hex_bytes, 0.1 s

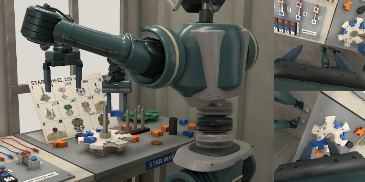R -74 341 1427, 1 100 1, -99 1 10, 47. L -243 216 1237, 0 100 -1, 71 0 71, 110. Base. Camera 527, 0 18 98, 100 -1 0

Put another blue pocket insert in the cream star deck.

8638669148088176D2AC5800800800800800800000800800800
